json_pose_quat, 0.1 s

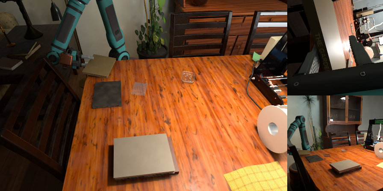R 368 -168 39, -1 98 -21, 6 21 97, 52. Camera 1381 57 680, -71 8 -69, 11 99 0
{"arm": {"position": [0.368, -0.168, 0.039], "rotation": [0.026, -0.020, -0.779, -0.627], "gripper": 0.052}}

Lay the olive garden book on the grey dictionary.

{"arm": {"position": [0.369, -0.167, 0.044], "rotation": [0.025, -0.022, -0.778, -0.627], "gripper": 0.023}}
